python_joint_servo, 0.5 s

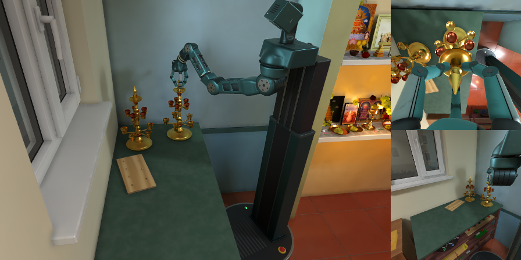R joints 73 64 70 16 -97 162, 287 -562 365, 0 0 -100, -68 74 0, 26, tips 0 -22 152, 19 11 152, -18 10 153. Torso joints 680. Base. Camera 947 925 1019, -40 -76 -51, -89 45 3
arm.servo_j([1.267, 1.120, 1.228, 0.276, -1.692, 2.828])
arm.gripper.move(0.026)
arm.move_thumb(0.000, -0.022, 0.152)
arm.move_index(0.019, 0.011, 0.152)
arm.move_middle(-0.018, 0.010, 0.153)
torso.move(0.680)
base.move(0.000, 0.000, 0.000)

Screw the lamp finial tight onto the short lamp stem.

arm.servo_j([1.336, 1.332, 0.713, 0.738, -1.880, 1.946])
arm.gripper.move(0.021)
arm.move_thumb(0.000, -0.019, 0.152)
arm.move_index(0.016, 0.010, 0.152)
arm.move_middle(-0.016, 0.009, 0.153)
